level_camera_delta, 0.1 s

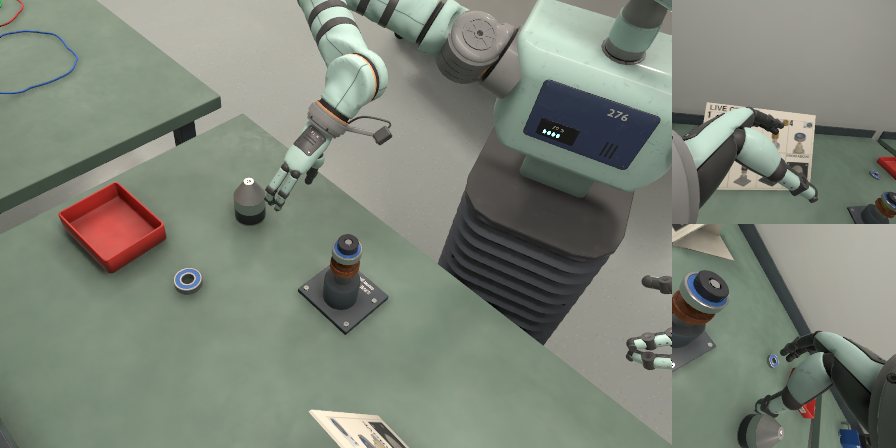R -16 643 628, -20 98 6, -63 -8 -77, 67, tips 13 0 104, 20 79 106, 6 80 106. L 353 457 302, -74 55 39, 50 8 86, 81, tips 13 10 103, 18 -89 104, 3 -89 105. Base. Camera 806, 6 75 66, 100 -8 0

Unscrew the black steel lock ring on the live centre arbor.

R530486467495529494501t500499501m500501500 L500500500500500500500 B500500500
